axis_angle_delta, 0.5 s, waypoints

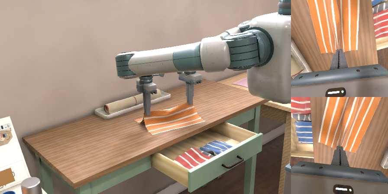R 627 -107 939, 0 0 -100, 100 -5 0, 2. L 676 154 939, 1 0 -100, -98 18 -1, 2. Base. Camera -589 1182 1622, 73 -59 -34, -64 -77 -4

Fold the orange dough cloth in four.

right position: -3.5 -1.0 6.0; rotation: 0.15 0.05 -0.99 1.5; gripper: 0.1
left position: -5.6 -0.5 6.0; rotation: -0.06 0.26 0.96 1.0; gripper: 0.0
